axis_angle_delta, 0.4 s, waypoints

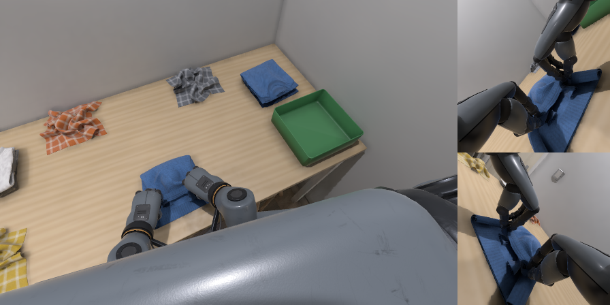R 332 25 37, 32 7 -95, 73 61 29, 0, tips 15 42 124, 24 53 125, 6 54 125, -13 48 121. L 309 143 41, 32 7 -95, -93 22 -29, 0, tips 16 -39 124, 24 -52 126, 6 -51 125, -13 -48 120. Base. Camera 111 -17 650, 44 -12 -89, -26 -96 0

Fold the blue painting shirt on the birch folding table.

right position: 0.0 0.0 -0.4; rotation: -0.26 0.97 0.01 4.9; thumb: 0.6 2.9 -1.3; index: -0.1 -1.7 -0.8; middle: 0.0 -1.0 -0.5; ring: 0.0 0.0 0.0
left position: -0.2 -0.1 -0.5; rotation: -0.22 0.98 0.00 5.2; gripper: 0.0; thumb: 0.4 -2.9 -1.3; index: -0.2 2.0 -0.9; middle: 0.0 0.9 -0.5; ring: 0.0 0.0 0.0
base: 0.0 0.0 0.0
